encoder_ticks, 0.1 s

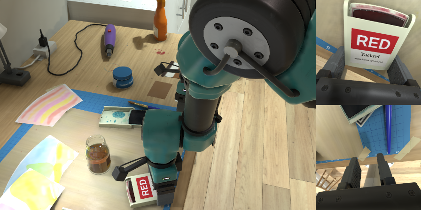R joints -9 41 128 -47 14 56, 534 -138 821, 7 18 -98, -3 -98 -19, 34. L joints -13 49 126 -65 22 110, 531 95 770, 0 0 -100, 54 -84 0, 81. Camera 386 549 1434, 24 -72 -65, -95 -32 1
1942,2510,3501,1519,2203,2686,34,1895,2611,3477,1313,2297,3295,81

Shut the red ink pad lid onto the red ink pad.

1962,2502,3523,1329,2244,2859,34,1897,2613,3477,1309,2296,3299,80
